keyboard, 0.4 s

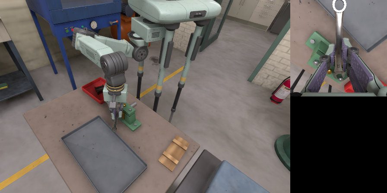R -78 510 424, 0 100 0, -100 0 1, 13. Base. Camera 620, 6 69 73, 100 -8 0

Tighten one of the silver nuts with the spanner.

> a2 f4 w9 x13
